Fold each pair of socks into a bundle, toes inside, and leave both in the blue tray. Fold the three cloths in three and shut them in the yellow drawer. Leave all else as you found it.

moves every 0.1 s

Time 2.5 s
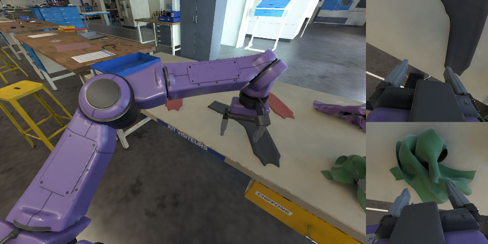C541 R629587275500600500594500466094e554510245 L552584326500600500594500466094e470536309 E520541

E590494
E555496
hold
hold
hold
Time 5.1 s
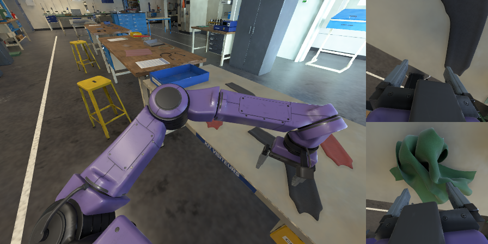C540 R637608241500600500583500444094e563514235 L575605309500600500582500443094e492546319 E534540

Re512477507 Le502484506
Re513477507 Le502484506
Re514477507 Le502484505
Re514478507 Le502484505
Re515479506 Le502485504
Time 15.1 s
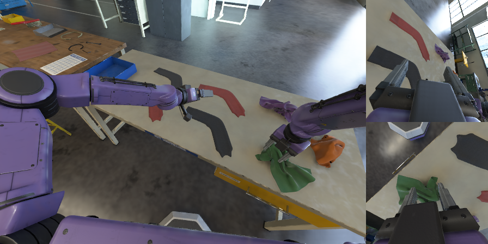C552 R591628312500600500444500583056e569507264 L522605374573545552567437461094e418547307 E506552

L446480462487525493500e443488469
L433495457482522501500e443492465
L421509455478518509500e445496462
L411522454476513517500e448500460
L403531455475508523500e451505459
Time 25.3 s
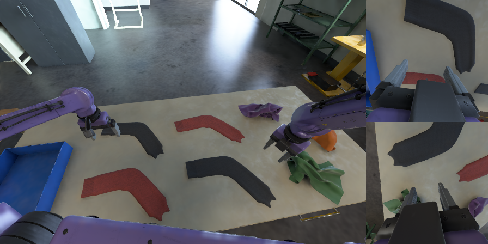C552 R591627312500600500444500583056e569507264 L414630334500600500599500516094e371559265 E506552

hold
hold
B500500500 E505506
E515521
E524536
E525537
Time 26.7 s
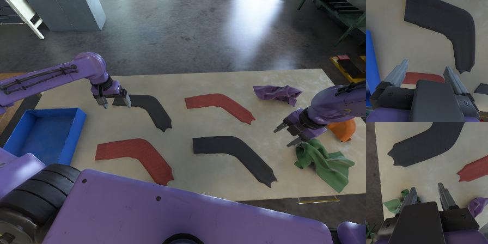C560 R598625305500600500453500588056e572504259 L426627345500600500600500505094e375556280 E512560

Re519500491
Re530500486
Re538502482
Re541504480
Re543507479
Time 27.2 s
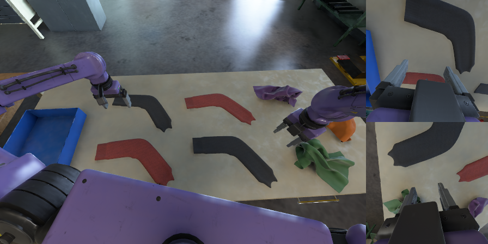C560 R598625304500600500453500588056e582505254 L426627345500600500600500505094e375556280 E512560

R500500500e544510479
Re545514478
Re546518478
Re548523477
Re549528476
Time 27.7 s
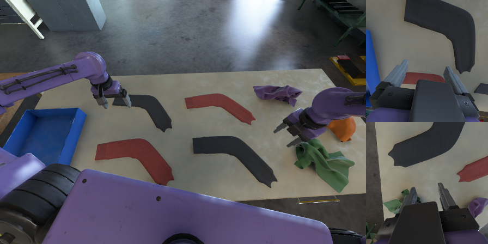C560 R598625304500600500453500588056e600510246 L426627345500600500600500505094e375556280 E512560

Re549533476
Re548539476
Re547544477
Re544549478
R499500501e539551482 L500500501500500500462
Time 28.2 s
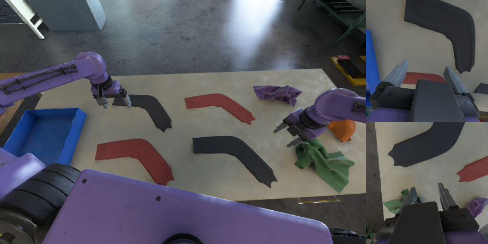C560 R598625304500600500453500588056e618524237 L426627345500600500600500505094e375556280 E512560

R490500503e527540493 L498500504
R478500506e511521508 L496500509
R460500511e494499527 L492501515500501500500
R444501515500499500500e481485541 L489502520
R434501518e472479550 L488503523500502500500
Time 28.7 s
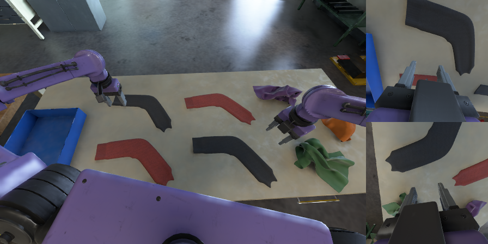C560 R589625307501600500453500588056e622532241 L424627349500600500600500505056e376554282 E512560

R429503518e466480554 L488504525
R429504518500499501500 L489505525
R430505517 L490506524500501500500
R431505517 L490507522500502500500
R432505517500499501500 L489508521
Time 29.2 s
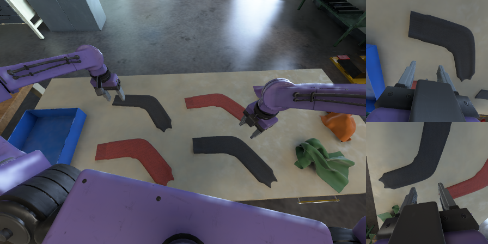C560 R563626314501600500452501588056e607525261 L420629358500600500600500503056e380551288 E512560

R433506517e456499543 L490508520
R434507517500499501500 L490509520501501500500
R436507517 L491509519501501500500
R437508517500499502500 L492510518501502500500
R438509517 L492511517
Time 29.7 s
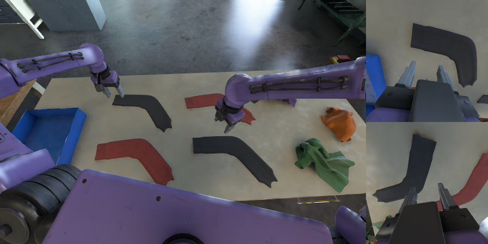C560 R539628321501600499451501587056e590525276 L416633366500600500600500501056e384550293 E512560

R438510517501498501500 L493512516
R439510516 L493512514500501500500
R441511516 L494512513500502500500
R442511516500499501500e456520522 L494512512
R443512516e457523520 L494513512
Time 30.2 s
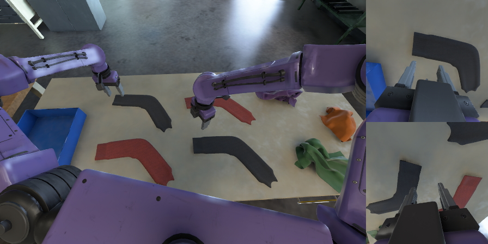C560 R516632327501600500450501586056e572530286 L413637371500600500600500499056e387551298 E512560

R444513516e457526518 L495514511
R444514516501499501500 L495515510500501500500
R445515516 L496517509
R445516516501499501500 L496519509501501500500
R447522516e457540510 L496521508
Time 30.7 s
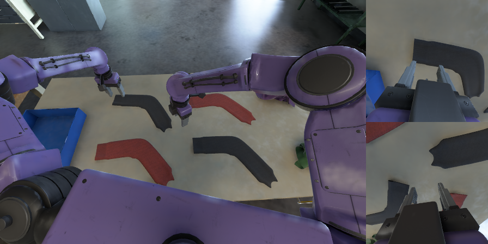C560 R495637333500600499449501586056e555540292 L412643375500600500600500498056e390554302 E512560

R449528516e463551510 L497522507501501500500
R453534515501499501500e468560509 L497522506
R458537513e470565506 L497521505
R466534510501499500500e475561501 L498517504
R475528508e483557498 L499513502e504505504
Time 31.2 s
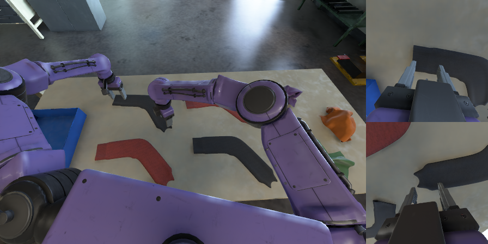C560 R478649339500600499448501585056e542562295 L410652377500600500600500497056e393558305 E512560

R485518505e490541498 L500508501e502507504
hold
hold
hold
hold
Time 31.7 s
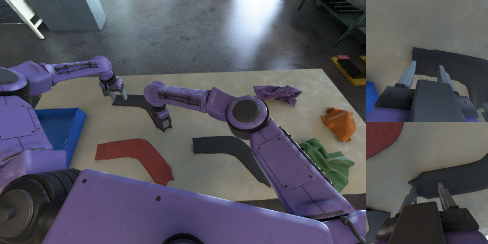C560 R474654340500600500448500585056e539572295 L410654378500600500600500497056e394559306 E512560

hold
R500501500
R500504500 L500503500
R500507500 L500507500
R500509500 L500509500
R500509500 L500510500
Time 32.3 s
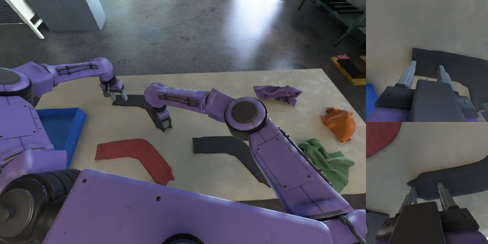C560 R474656340500600500448500585056e539573295 L410656378500600500600500497056e394560306 E512560

R500508500 L501508500
R500506500 L501506500
R501504500 L501504499
R501503500 L500503499
R501504500 L500503500
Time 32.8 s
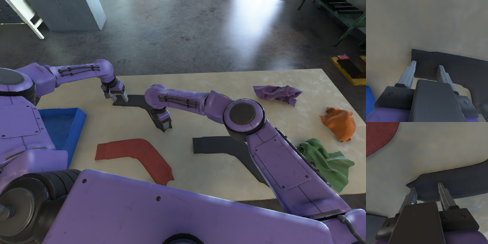C560 R474658340500600500448500585056e538574295 L410658378500600501600500497056e395561307 E512560

L500503500
hold
R500503500
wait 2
R500503500499500500492 L500503500499501500492
hold
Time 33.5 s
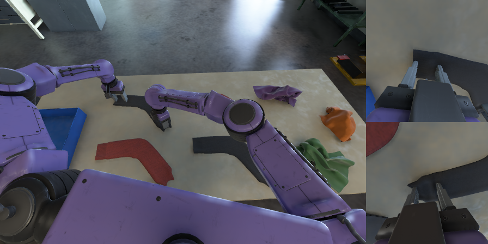C560 R474658340500600500448500585048e538575295 L410658378500600501600500497048e395561307 E512560

R500502500499500500492 L500503500499500500492
L500503500500500500500
R501503500500500500492 L499503500500500500492
hold
R501503500500500500492 L499503500500500500492
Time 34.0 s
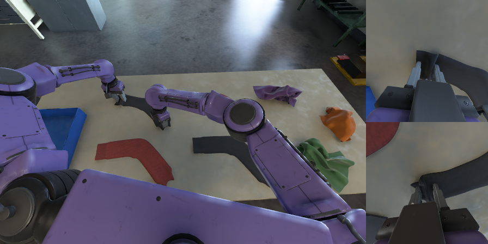C560 R474658340499600500448499585025e538574295 L410658378500600500600500496024e395561307 E512560

hold
R500503500499500499492 L499503500500500500492
hold
R500503500499500499492 L499503500499500500493
hold
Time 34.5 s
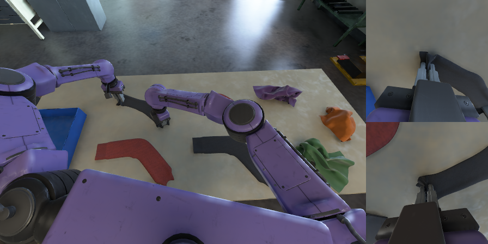C560 R474658341500600500448500585009e538575295 L410658378500600500600500496010e395561307 E512560

R501503500500500500496 L499503501500500500496
hold
R501503500500500500497 L499503501500499500497
hold
hold
R501504500 L498504500
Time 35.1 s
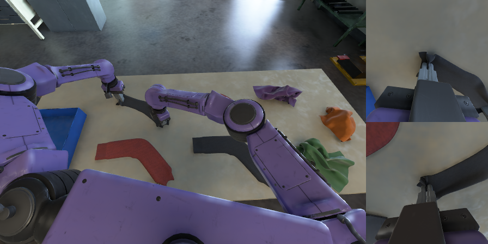C560 R474658341499600501448499585005e539575295 L410658378500600500600500497004e395561308 E512560

hold
R501503500 L498503500
hold
hold
R501504500 L498504501
hold
R501503500
L498503501
hold
hold
R501504500
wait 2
Re502510500 L503497498
L508492495
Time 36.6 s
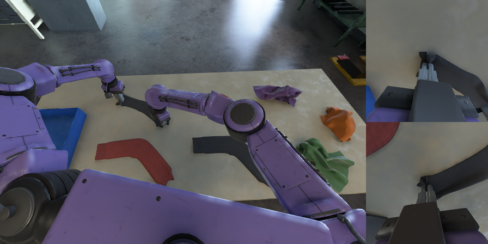C560 R474658340499600500448499585005e539575295 L411658378500600500600500497004e395561307 E512560

L508491495
hold
L502496499
hold
hold
hold
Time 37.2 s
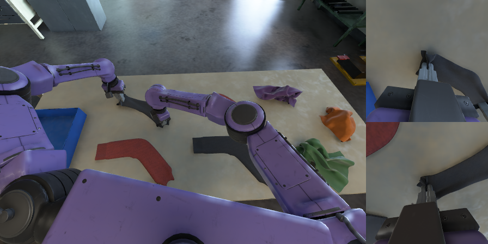C560 R474658340499600500448499585005e540577295 L413655376500600500600500497004e394559306 E512560

hold
hold
L500500502
hold
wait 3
R504496500 L508497497
